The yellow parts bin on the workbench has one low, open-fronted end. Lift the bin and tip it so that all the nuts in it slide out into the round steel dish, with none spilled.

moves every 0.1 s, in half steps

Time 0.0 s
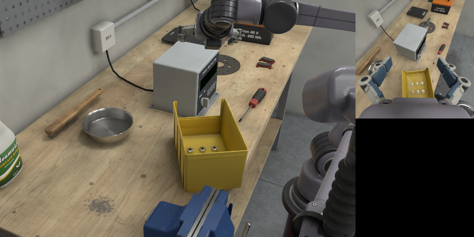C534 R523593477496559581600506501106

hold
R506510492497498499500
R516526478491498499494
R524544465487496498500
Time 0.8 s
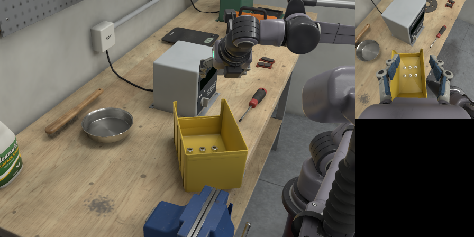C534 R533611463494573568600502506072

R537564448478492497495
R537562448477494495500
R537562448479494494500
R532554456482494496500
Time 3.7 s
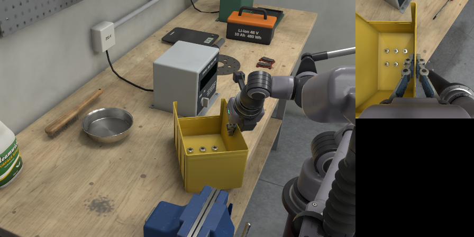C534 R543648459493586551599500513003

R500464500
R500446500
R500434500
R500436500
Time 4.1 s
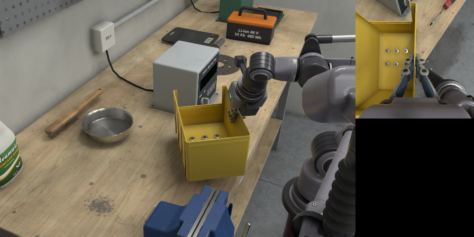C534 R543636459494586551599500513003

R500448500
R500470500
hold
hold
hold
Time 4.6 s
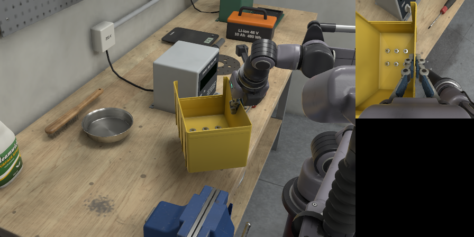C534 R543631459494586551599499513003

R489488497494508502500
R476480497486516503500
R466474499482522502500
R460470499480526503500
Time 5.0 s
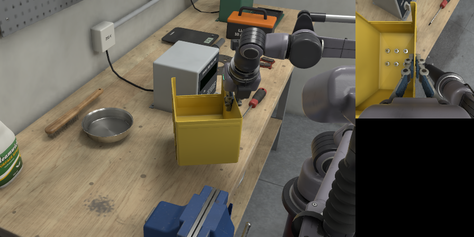C534 R539628459499590544600500503003

R453470499478530503500
R452474501477530501500
R452476501478528503500
R451476499476528504500
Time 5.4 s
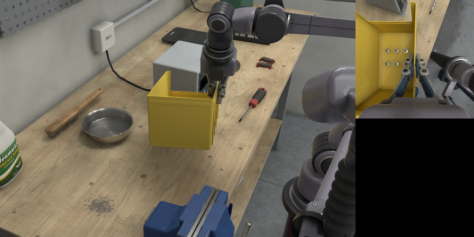C534 R529622459507596527598499480003

R451478499476528504500
R450480502478528505500
R450480502478528505500
R450480502477528506500
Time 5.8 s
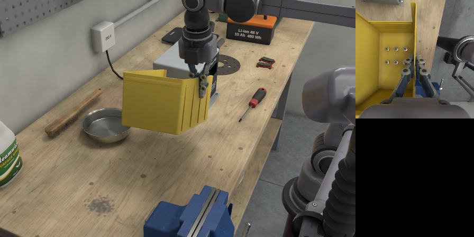C534 R518618459509599508591495459003

R448480503477528508500
R448482503478528509500
R446482503478528511500
R444484504478528511500
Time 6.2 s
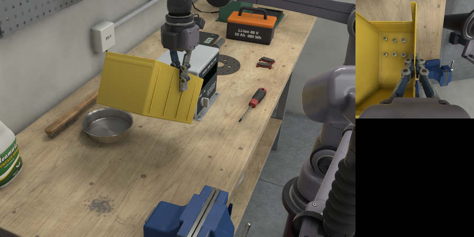C534 R506614460503599488581491442003

R444486504478528511500
R445486506481530513500
R445488506482530515500
R445490506482528516500
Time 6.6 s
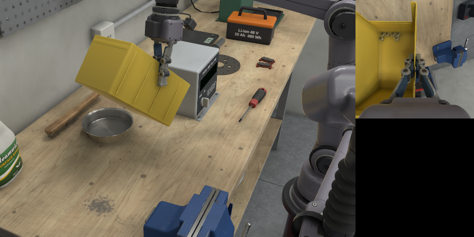C534 R495612461493597475568487428003

R443490506482528516500
R443492506482528516500
R443494506483528518500
R442496509485528518500
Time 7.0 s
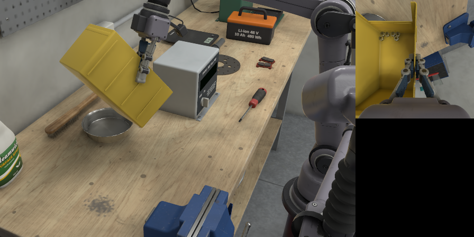C534 R483610462476591465553482417003

R439500512485528520500
R437504513486530522500
R437506513488530521500
R435508513488528521500
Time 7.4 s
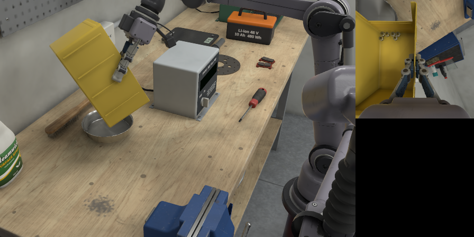C534 R469611464456581462536478409003

R433512514488528521500
R435514515490528520500
R449512513493524517500
R465508509496516512500
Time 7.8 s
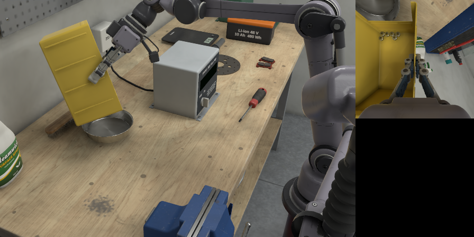C534 R454614467438571467520473406003

R483504506498508507500
hold
hold
R502498499503500503500
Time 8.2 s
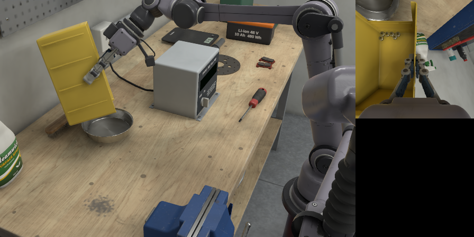C534 R451615468433568469515472405003

hold
hold
R509506503499502511500
R521516506499506522500
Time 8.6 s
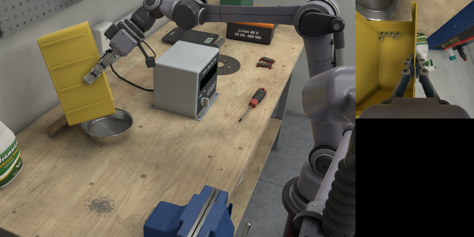C534 R452616468431566469516472405003

R530524507497508530500
R534528506497508530500
R534524506497510528500
R528516503496508527500
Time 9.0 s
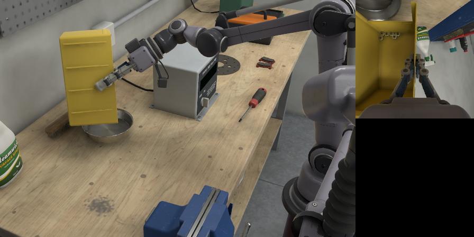C534 R459622469416547473515472405003

R524512503497506522500
R520510502500506519500
R516508503501504516500
R513506502499502515500
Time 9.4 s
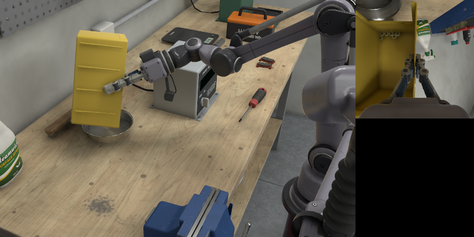C534 R463624470410535476515473405003

R511506501498504513500
R513506500501504515500
R513504500501504515500
R513502500499504515500
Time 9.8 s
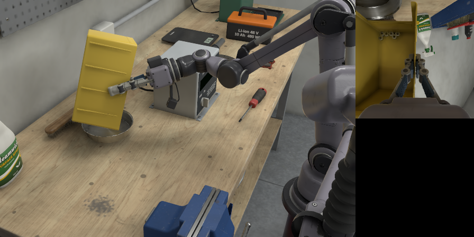C534 R466625470405524478515473405003

R513500500499504515500
R511500501501504515500
R511502501501502515500
R513502500498502513500
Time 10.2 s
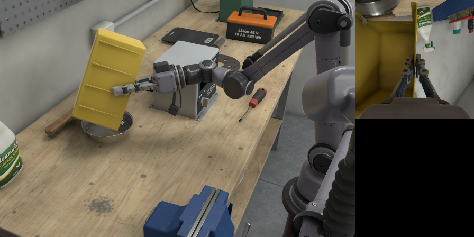C534 R468626470403515481515473405003

R513502500499504515500
R513504500499504515500
R512504498499504515500
R510502499499504515500
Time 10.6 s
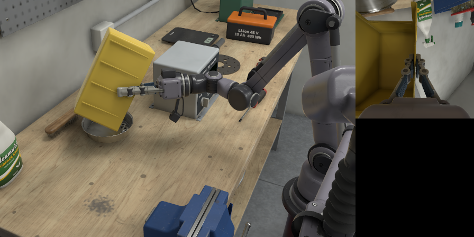C534 R472626470401502484515472405003

hold
R502500499
hold
hold
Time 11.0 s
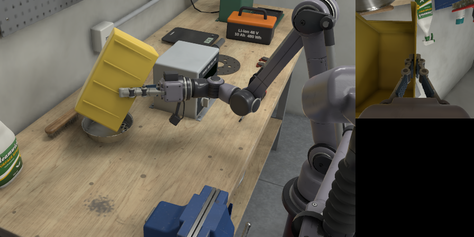C534 R472627470401499484515472405003

R492480501504498492500
R484460501508494480500
R486456496513490477500
R496462495518488477500
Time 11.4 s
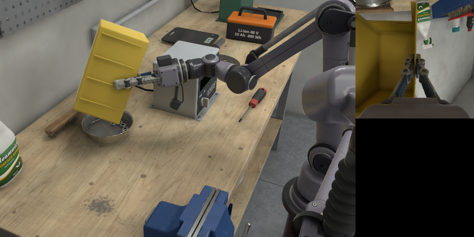C534 R470620469403516479517476404003

R508474493525486479500
R517488494528486484500
R521496493529486486500
R525498492528484484500
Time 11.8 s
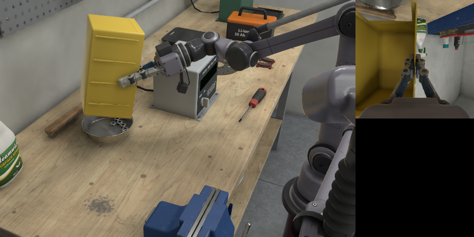C534 R473618468410535474525492404003

R527498491528484484500
R527498493528484484500
R529498492528484484500
R529498492528482484500
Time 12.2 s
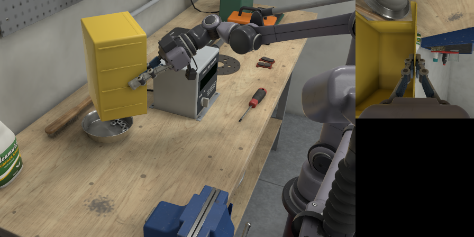C534 R480618466420553472538508408003

R530498490527482485500
R530498490527484485500
R531498492529484486500
R534498493529482486500
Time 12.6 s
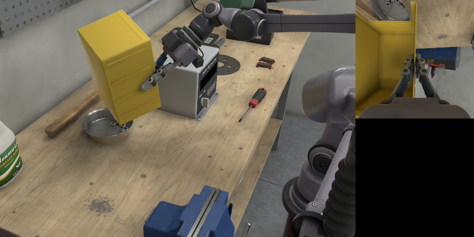C534 R487618464432569475552521417003

R534498493527482485500
R535498491527482485500
R535496492527482485500
R538498494527482485500
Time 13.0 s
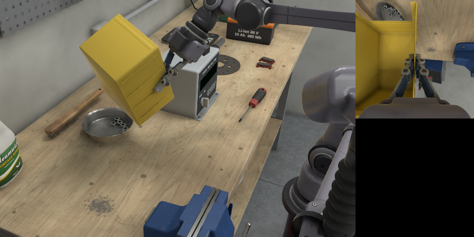C534 R495617463445582482566528430003

R540500493527482485500
R540500493527482485500
R540500493527482485500
R542502494527482485500
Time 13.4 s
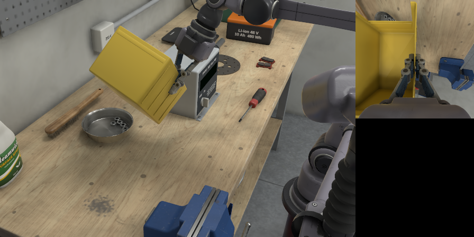C534 R504618461459591493579531447003

R542502494527482485500
R543504496527482485500
R543506496527482485500
R545506496527482485500
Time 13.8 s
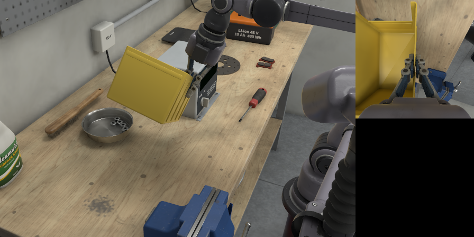C534 R513619461472596508589529465003

R547506495525482485500
R547510495525482485500
R547514497526482483500
R547516497526480483500
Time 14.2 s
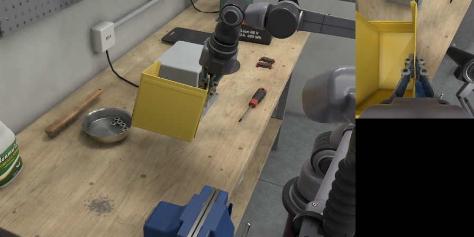C534 R524622460483595525596521484003

R549518496525480485500
R551522496525480485500
R551526496522480484500
R550530498522482484500
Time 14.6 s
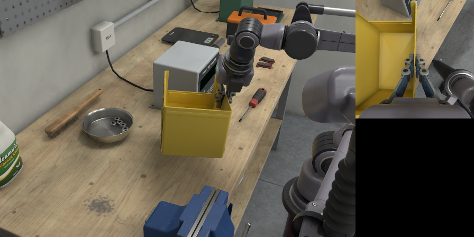C534 R534627459489592539599511500003

R548546499523482486500
R544562500521484487500
R527570499512490492500
R510566499504496499500
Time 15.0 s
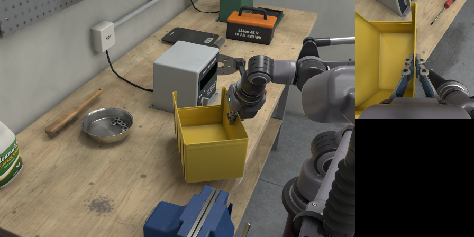C534 R543640459494586551599500512003

R502554499
R500540500
R500520500
R500506500500500500500
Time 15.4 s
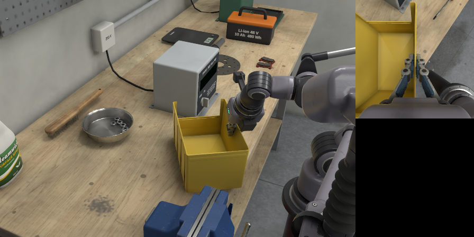C534 R543649459493586551599501513003

hold
hold
R500502500499500498519
hold
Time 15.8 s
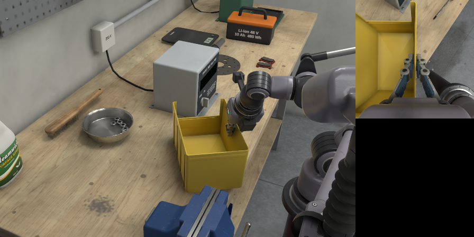C534 R543649459493586551599500513014

hold
hold
R501496497502500499525
R502476487
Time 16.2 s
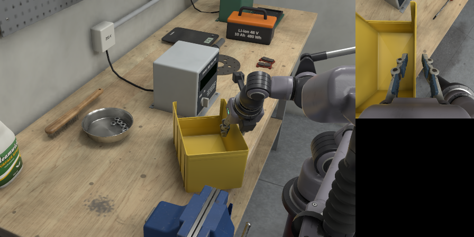C534 R543648459494586551599500513047

R504454473500500500524
R506432462
R507416458500500500537
R508406460
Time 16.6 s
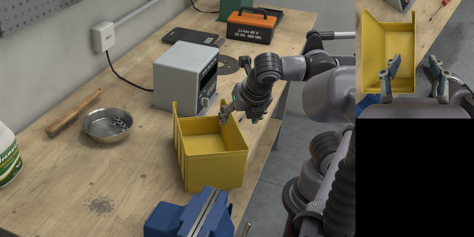C534 R544632451493586551599500513081

R507408464498500501535
R504424473
R503446482
R501472491
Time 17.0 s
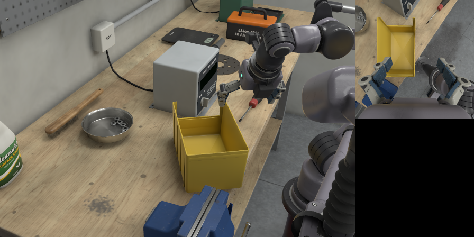C534 R545617445493586551599500513106

hold
hold
R498500501
hold
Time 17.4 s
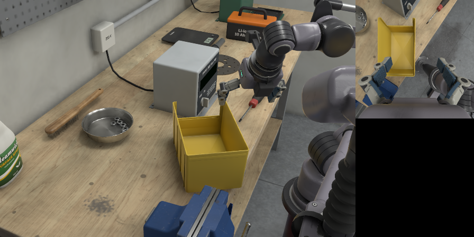C534 R545617445493586551599500513106

R500500500
hold
hold
hold
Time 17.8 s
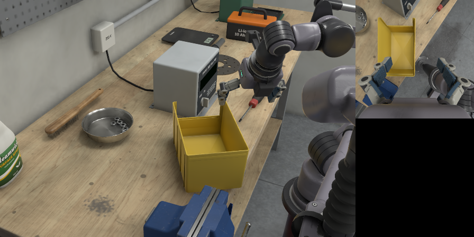C534 R545617445493586551599500513106

hold
hold
hold
hold
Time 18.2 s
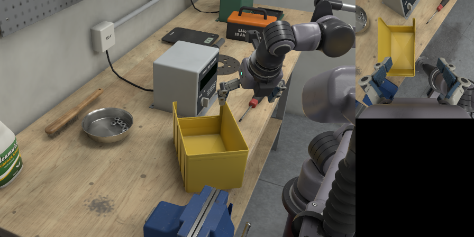C534 R545617445493586551599500513106

done
